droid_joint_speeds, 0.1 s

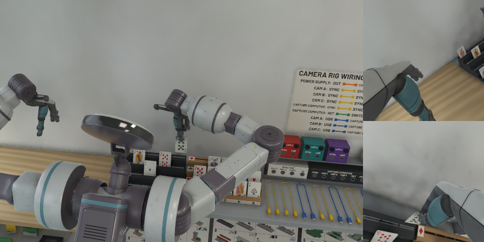R joints 143 42 -88 113 -109 94 -104, 738 -111 201, -5 -7 -100, 99 -15 -4, 0, tips 21 46 154, 26 62 154, 9 54 88. L joints 123 96 -44 128 96 -92 34, 490 451 304, 0 0 -100, -100 0 0, 119, tips 21 14 152, 30 -130 154, 6 -130 154. Torso joints 280. Camera -953 -417 1117, 89 16 -44, 20 -98 4

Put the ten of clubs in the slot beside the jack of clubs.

[-0.01, 0.25, 0.07, -0.06, 0.25, 0.04, -0.32, 1.00, 0.000, 0.000, 0.000, -0.001, 0.012, 0.006, 0.000, -0.003, -0.014, 0.00, 0.00, 0.00, 0.00, 0.00, 0.01, 0.00, 0.00, 0.000, 0.000, 0.000, 0.000, 0.000, 0.000, 0.000, 0.000, 0.000, 0.000]
